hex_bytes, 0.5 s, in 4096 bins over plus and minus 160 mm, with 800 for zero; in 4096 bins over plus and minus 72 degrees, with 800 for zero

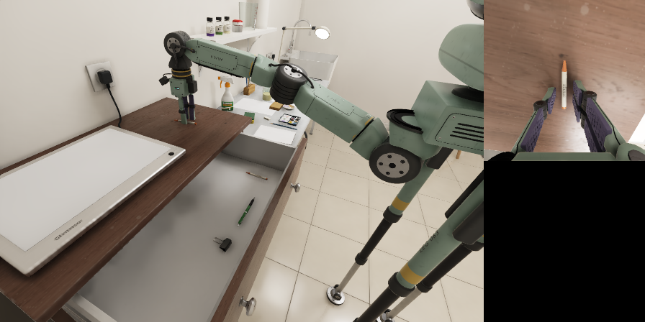R -192 359 765, 0 100 0, 26 0 97, 30. Camera 566, 3 59 81, 100 -4 0

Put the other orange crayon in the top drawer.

7FB80385C800800800FFF
